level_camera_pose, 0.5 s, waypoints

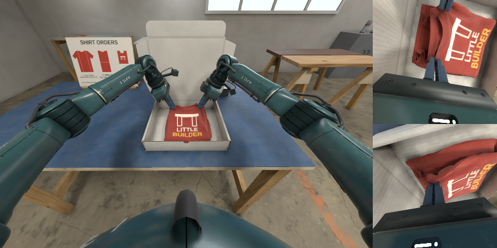R 68 337 507, -41 91 6, 1 7 -100, 3. L -66 336 502, 41 91 5, 1 5 -100, 5. Base. Head 0 42. Camera 424, 0 67 74, 100 0 0
R517584377459591506501507400003 L484584375541591505501505400005 B500500500 E500500

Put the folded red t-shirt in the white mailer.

R517586379459591510501512401001 L484586378541591509500510401002
